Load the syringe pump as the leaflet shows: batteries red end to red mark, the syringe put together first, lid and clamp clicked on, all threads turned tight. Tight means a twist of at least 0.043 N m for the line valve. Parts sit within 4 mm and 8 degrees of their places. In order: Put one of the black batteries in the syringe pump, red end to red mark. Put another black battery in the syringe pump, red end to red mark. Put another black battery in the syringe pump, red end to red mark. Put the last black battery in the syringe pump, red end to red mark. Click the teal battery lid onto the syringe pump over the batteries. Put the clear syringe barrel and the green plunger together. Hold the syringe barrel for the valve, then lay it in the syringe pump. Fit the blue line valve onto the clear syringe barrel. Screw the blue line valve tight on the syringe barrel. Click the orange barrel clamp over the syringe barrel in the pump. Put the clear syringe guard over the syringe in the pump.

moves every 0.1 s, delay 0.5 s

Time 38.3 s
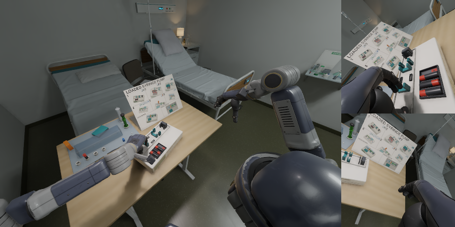C541 R561589354500600500456500590096t515488623i521606624m504606625r487607622l472604602e605591285 L456636337500595532498532405037t515479624i523427625m506428625r490459566l479461560e391601249 E474540

L466502496510478489500e517522475
L466502496510478490500e518519480
L466503497510477490500e520518483
L467503497511477489500e522517487
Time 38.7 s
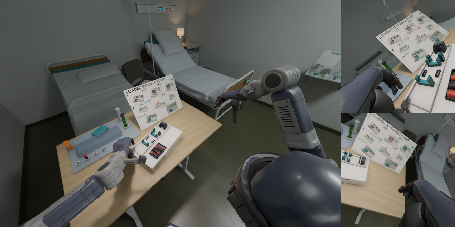C541 R561589354500600500456500590096t515488623i521606624m504606625r487607622l472604602e605591285 L441637336501589546535543417037t515479624i523427625m506428625r490459566l479461560e395615233 E474540

L467503496511478489500e520514491
L467503496510478489500e519512496
L467503497510478489500e517509501
L468503497510477489500e514506506
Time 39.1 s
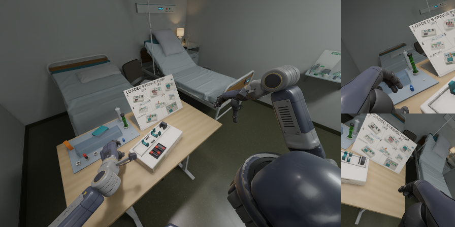C541 R561589354500600500456500590096t515488623i521606624m504606625r487607622l472604602e605591285 L428638336498581558563546437037t515479624i523427625m506428625r490459566l479461560e403624224 E474540

L467502497510477490500e509503510
L468502497511478490500e505501512
L467502497511478489500e502498515
L467502498510478489500e500496518
